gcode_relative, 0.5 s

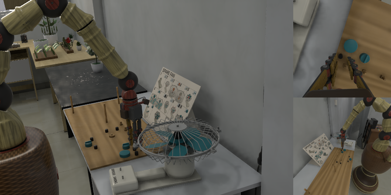R 540 -26 799, 0 0 -100, -38 93 0, 28. Base. Camera 207 -1337 1476, 28 90 -33, 94 -32 -8

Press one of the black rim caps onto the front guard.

G91 G1 X1.5 Y-3.6 Z-31.4
